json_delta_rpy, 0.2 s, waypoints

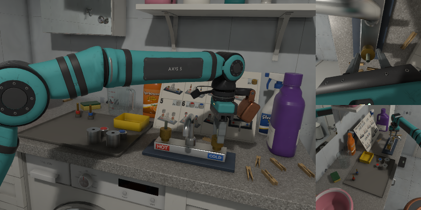R 680 -518 89, 0 0 -100, 92 40 0, 47. Camera -70 -622 381, 89 38 -26, 40 -91 4

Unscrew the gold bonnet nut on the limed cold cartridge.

{"arm": {"position": {"x": -0.7, "y": 0.4, "z": 0.3}, "rotation": {"roll": 0.0, "pitch": 0.1, "yaw": -35.5}}}
